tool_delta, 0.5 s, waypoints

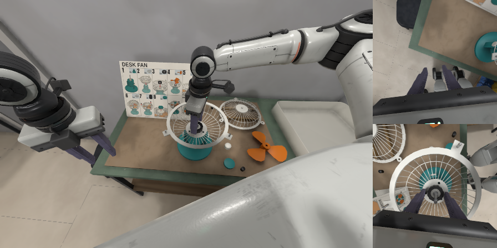R 43 409 325, 0 100 0, -35 1 -94, 63. L -260 358 164, 0 100 0, 91 0 42, 49. Base. Head -21 51. Camera 579, 0 78 63, 100 0 0

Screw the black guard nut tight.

R500501501500500494481 L500500500 B500500500
